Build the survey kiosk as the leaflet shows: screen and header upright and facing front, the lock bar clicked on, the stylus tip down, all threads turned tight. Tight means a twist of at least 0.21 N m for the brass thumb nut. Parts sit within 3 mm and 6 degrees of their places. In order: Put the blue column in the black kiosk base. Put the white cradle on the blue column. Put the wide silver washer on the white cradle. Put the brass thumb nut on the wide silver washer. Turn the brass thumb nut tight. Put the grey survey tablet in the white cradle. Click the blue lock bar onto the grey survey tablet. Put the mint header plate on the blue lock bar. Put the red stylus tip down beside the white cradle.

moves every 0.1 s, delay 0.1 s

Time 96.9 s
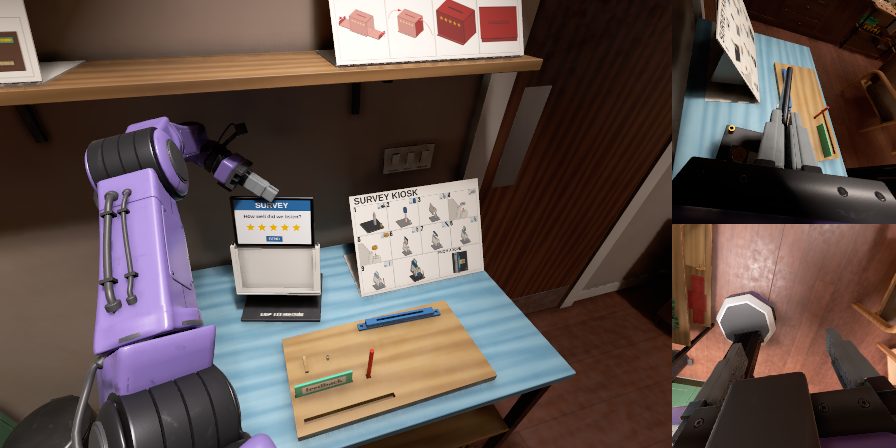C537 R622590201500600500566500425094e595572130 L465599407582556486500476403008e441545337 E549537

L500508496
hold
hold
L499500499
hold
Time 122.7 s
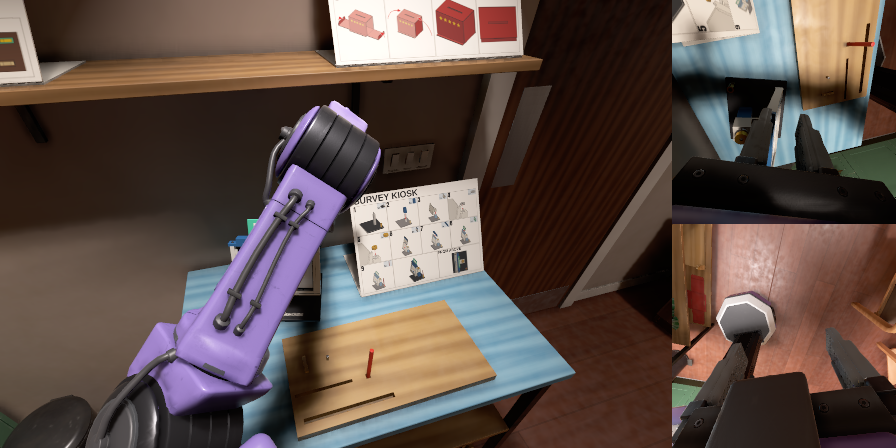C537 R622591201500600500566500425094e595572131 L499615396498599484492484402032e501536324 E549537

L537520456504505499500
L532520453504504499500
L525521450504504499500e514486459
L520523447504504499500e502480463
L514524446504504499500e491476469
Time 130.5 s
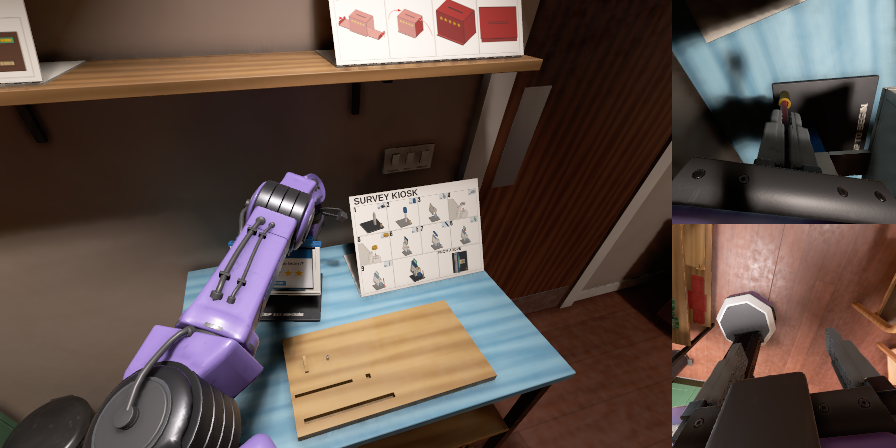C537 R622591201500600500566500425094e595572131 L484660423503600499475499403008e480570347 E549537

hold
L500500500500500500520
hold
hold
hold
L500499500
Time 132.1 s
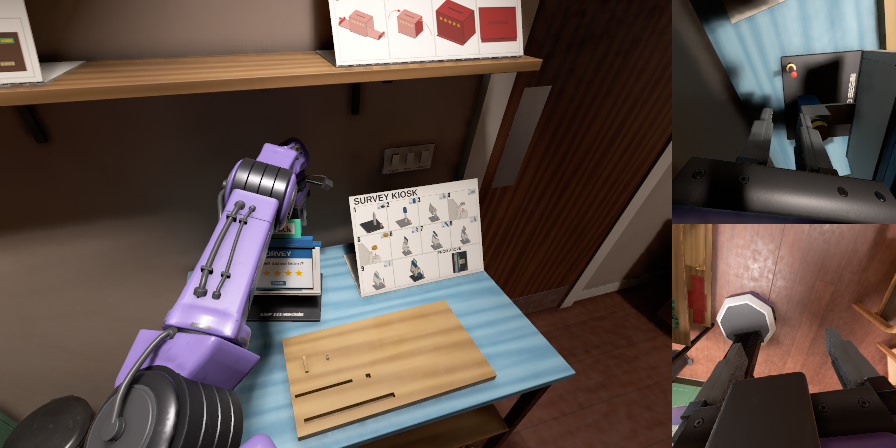C537 R622591201500600500566500425094e595572131 L474636427503600499475500403028e475560346 E549537

L495506502
L499504501
hold
hold
hold
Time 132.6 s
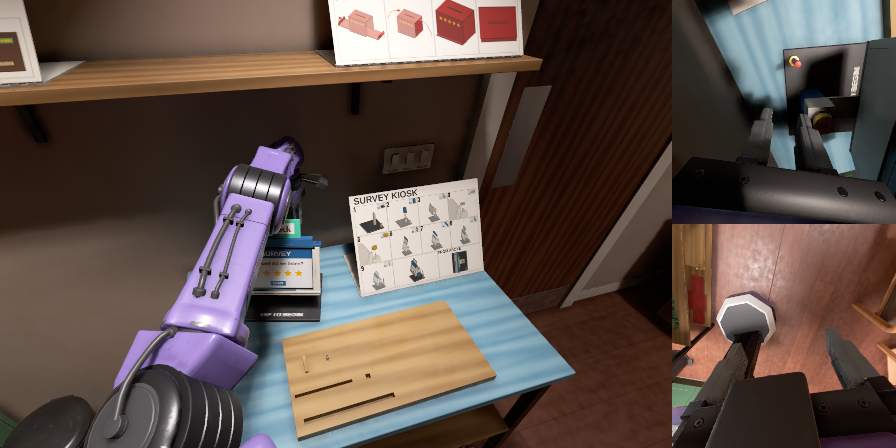C537 R622591201500600500566500425094e595572131 L471637428503600499475500403028e472563347 E549537

L504495500
L511488500500500500503
L522477500
L531468498500500500508
L540463492
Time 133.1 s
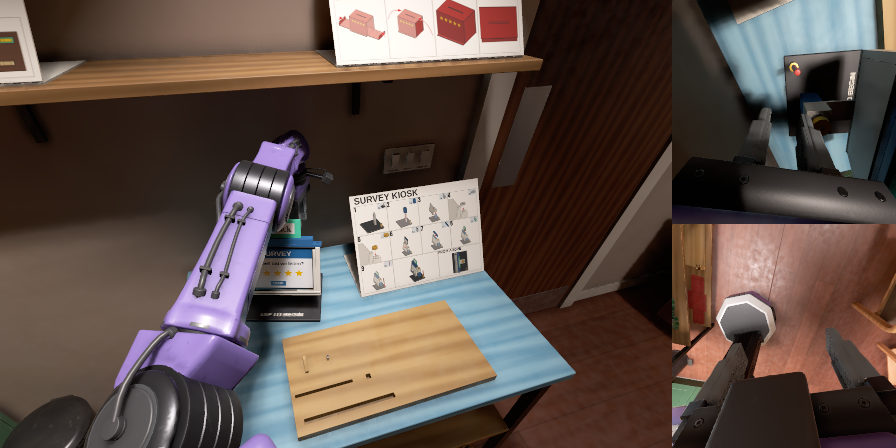C537 R622591201500600500566500425094e595572130 L477632428503600499475500403039e474561347 E549537

L545464486500500500509
L548471476
L548480468500500500513
L545490460
L543497456499500500515e529466468
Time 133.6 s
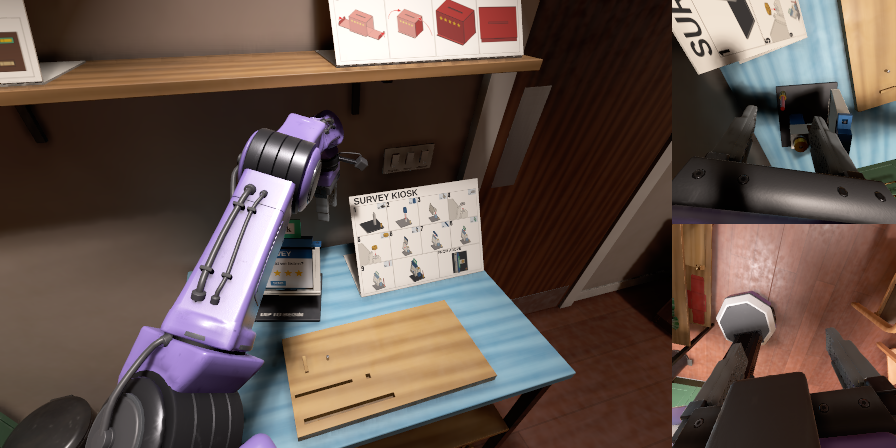C537 R622591201500600500566500425094e595572131 L498619419503600500475500403061e484547339 E549537

L541501454e529471467
L541503454499500500513
L540503455
L537503458499500499505
L528502468
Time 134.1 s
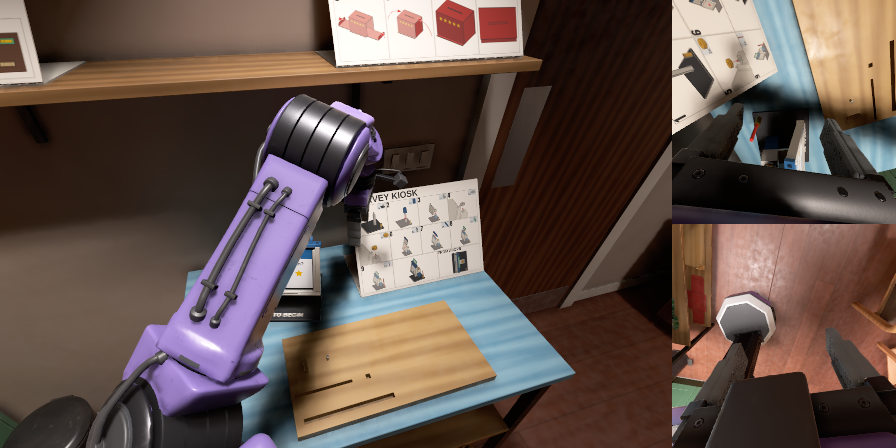C537 R622591201500600500566500425094e595572131 L517620398503600499475500403094e497533324 E549537

L518501479
L509501490500500500500
hold
hold
hold
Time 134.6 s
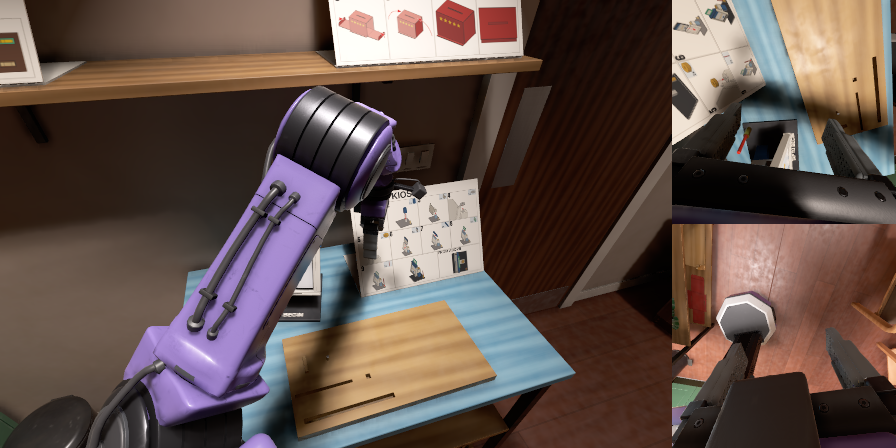C537 R622591201500600500566500425094e595572130 L524620391503600499475500403094e501530318 E549537

hold
hold
hold
hold
hold
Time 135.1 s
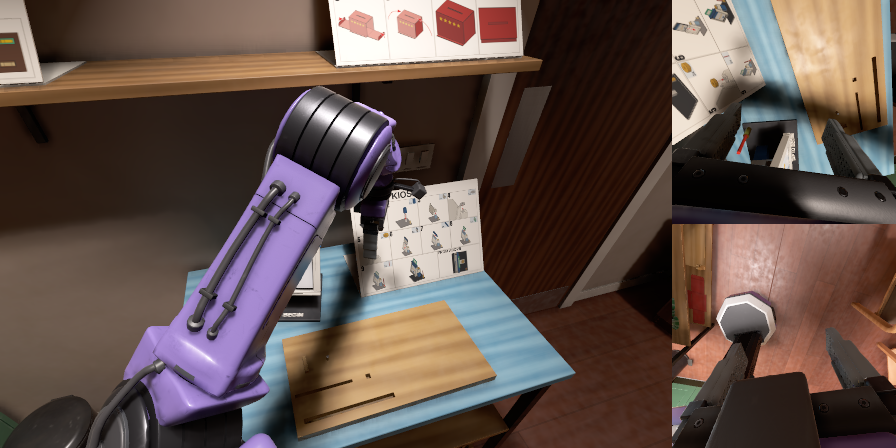C537 R622591201500600500566500425094e595572131 L523620391503600499475500403094e501530318 E549537

hold
hold
hold
hold
hold
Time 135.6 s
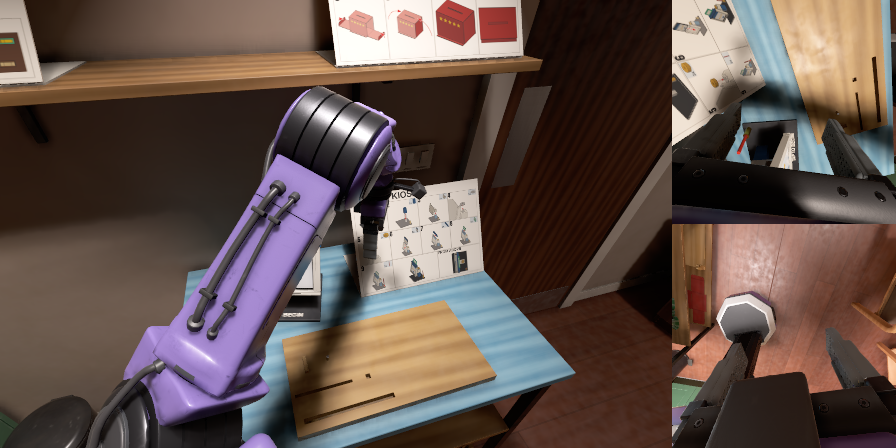C537 R622591201500600500566500425094e595572130 L523620391503600499475500403094e501530318 E549537

done
